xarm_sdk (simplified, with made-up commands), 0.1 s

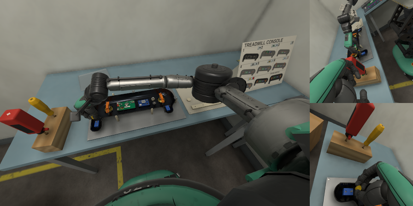R 432 172 87, -1 1 -100, 51 86 0, 5, tips 15 37 124, 24 57 125, 6 56 125, -10 41 59, -21 40 53. L 342 461 222, -1 0 -100, -26 97 0, 16, tips 17 -25 107, 17 -68 108, 6 -43 74, -10 -41 66, -21 -39 59. Base. Head -15 47. Camera 116 -19 516, 59 -18 -79, -25 -97 2
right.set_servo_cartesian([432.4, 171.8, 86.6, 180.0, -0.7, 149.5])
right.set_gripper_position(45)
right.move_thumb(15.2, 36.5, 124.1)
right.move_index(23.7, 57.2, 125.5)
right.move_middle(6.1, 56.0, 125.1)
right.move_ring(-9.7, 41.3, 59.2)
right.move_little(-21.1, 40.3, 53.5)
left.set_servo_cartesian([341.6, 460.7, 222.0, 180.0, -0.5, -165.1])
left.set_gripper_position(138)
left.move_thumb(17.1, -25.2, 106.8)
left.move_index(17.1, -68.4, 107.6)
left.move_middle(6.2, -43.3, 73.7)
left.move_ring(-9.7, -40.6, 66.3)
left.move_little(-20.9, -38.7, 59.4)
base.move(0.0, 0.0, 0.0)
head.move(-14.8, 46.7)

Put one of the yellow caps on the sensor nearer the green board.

right.set_servo_cartesian([432.5, 172.7, 71.0, 179.6, -0.6, 149.4])
right.set_gripper_position(0)
right.move_thumb(15.6, 41.8, 122.6)
right.move_index(22.7, 52.6, 123.9)
right.move_middle(6.1, 55.0, 124.7)
right.move_ring(-9.8, 41.4, 59.1)
right.move_little(-21.5, 40.3, 54.2)
left.set_servo_cartesian([341.8, 459.7, 222.6, 180.0, -0.4, -165.1])
left.set_gripper_position(135)
left.move_thumb(17.1, -25.3, 106.8)
left.move_index(16.7, -68.4, 107.5)
left.move_middle(6.2, -43.3, 73.9)
left.move_ring(-9.8, -40.7, 66.4)
left.move_little(-20.6, -38.6, 59.3)
